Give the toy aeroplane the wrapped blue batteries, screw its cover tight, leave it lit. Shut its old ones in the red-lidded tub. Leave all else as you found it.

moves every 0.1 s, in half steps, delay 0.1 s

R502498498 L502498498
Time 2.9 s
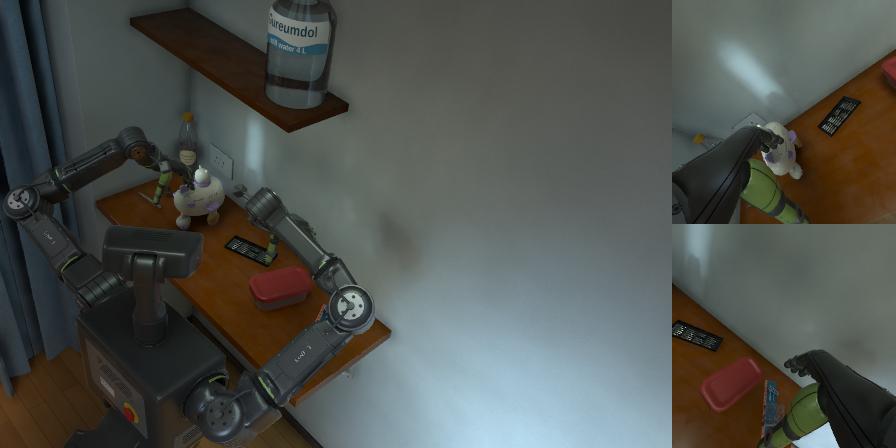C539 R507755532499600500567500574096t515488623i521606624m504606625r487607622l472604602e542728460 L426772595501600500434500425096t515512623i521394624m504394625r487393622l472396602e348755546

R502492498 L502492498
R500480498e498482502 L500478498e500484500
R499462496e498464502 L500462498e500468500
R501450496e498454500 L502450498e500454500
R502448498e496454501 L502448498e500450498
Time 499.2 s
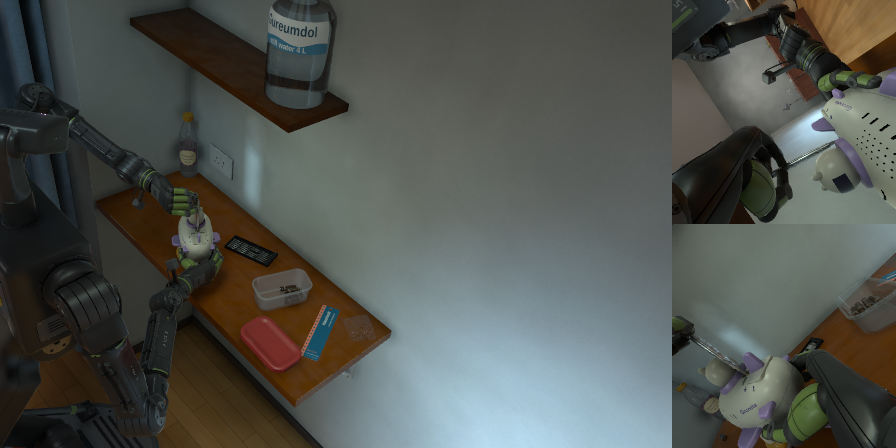C539 R446803572471513595596502529073t516503625i521592626m504590625r488585621l472604602e436812446 L446763574599511509491504599000t516462605i519445607m506454563r490457556l478458551e332723613

L500506502502516498500e518488497
L498506502502530498500e530480496
L500506502500536500500
L500508502500536500500e538496498
L500508500502524500500
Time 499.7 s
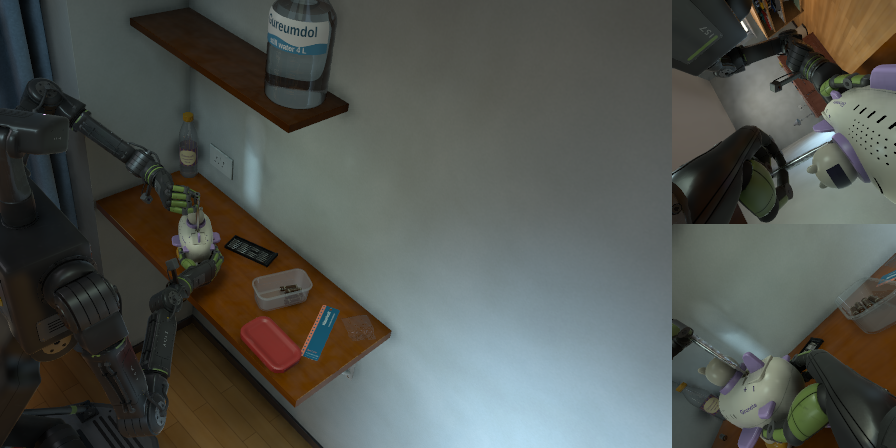C539 R446803572471513595596502529073t516503625i521592626m504590625r488585621l472604602e436812446 L446764574599510488512505599000t516462605i519445607m506454563r490457556l478458551e337719612

hold
hold
L498508498502518500500e518514501
L498506500502534500500e533522501
L500494500502528500500e518518501
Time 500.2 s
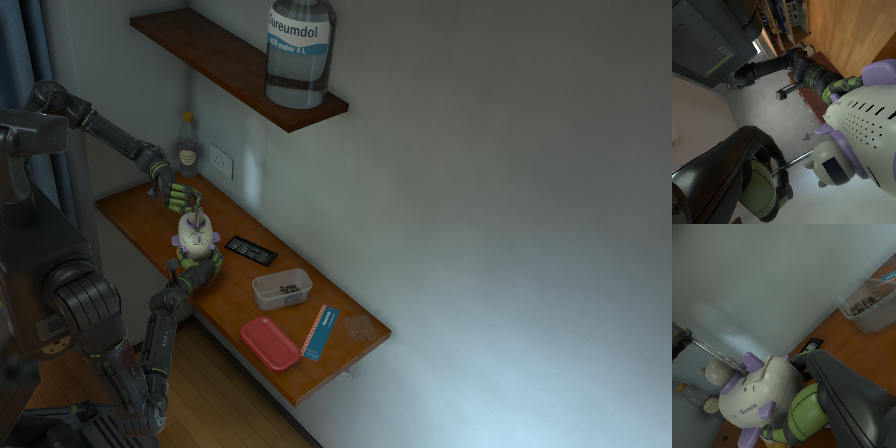C539 R446803572471513595596502528073t516503625i521592626m504590625r488585621l472604602e436812446 L445764573596510472527504596000t516461605i519445607m506454563r490457556l478458551e341720612

L500482498502506500500e490512503
L501480496504474501500e450508505
L503486491509448503500t506479488i508528472m500500499r499499500
L502492490513436504500t505483492i507525476r499499499l500500499
L501496492509444505500i507525477
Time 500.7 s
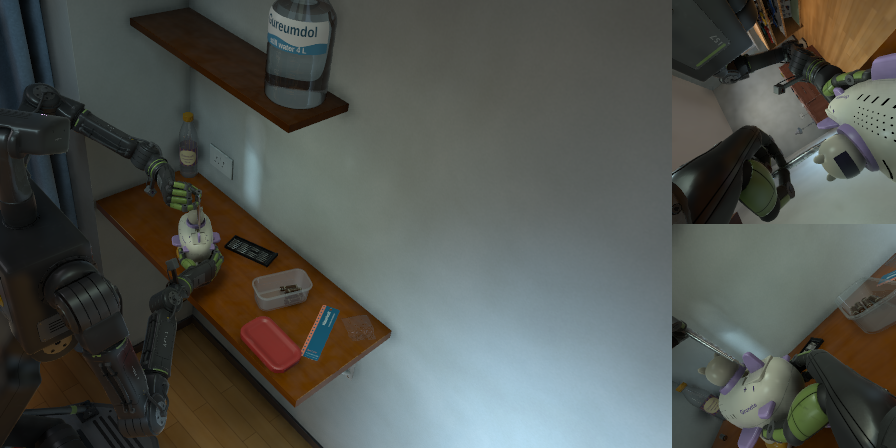C539 R446803572471513595596502529073t516503625i521592626m504590625r488585621l472604602e436813446 L447761573599512490510500599000t519462605i519446607m506454562r490457556l478458551e335723613

L499500494505460503500t504480489i508526474
L499502496502468502500t504476486i508527471l501500501
L499502496500472500500t505474483i509528468m500500501r500500501
L499502494500472502500e491614493
L499500496502472502500t504475484
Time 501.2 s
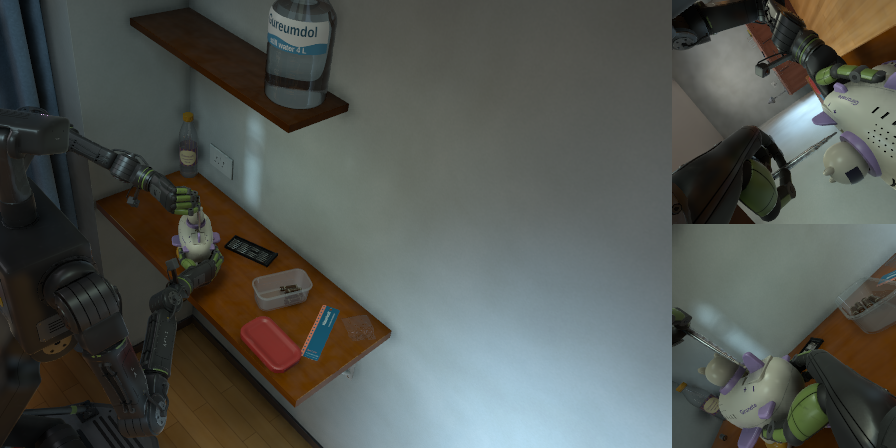C539 R446803572471513595596502529073t516503625i521592626m504590625r488585621l472604602e436813446 L447761573596514525475496597000t519462605i519446607m506454562r490456555l478458551e326741614

L500498498502472500500t503477487i508527471e509594482
L502498498500466500500t504475484i509529468
L503498495500452500500
L505496493502438500500
L505494495502430500500
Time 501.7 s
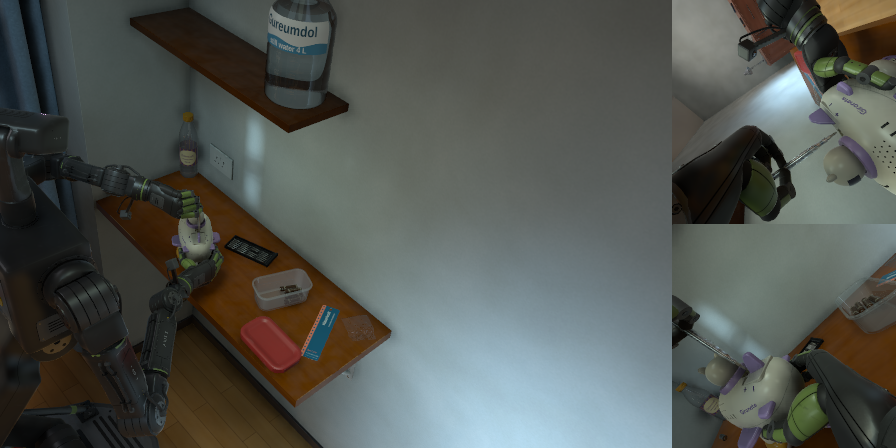C539 R446803572471513595596502528073t516503625i521592626m504590625r488585621l472604602e436812446 L447761574581514558443495582000t519462605i519446607m506454562r490456556l478458551e333767609

L503494495502424500500
L503494493502420500500
L503496493502424500500
L501496494502442500500
L499498494502460500500
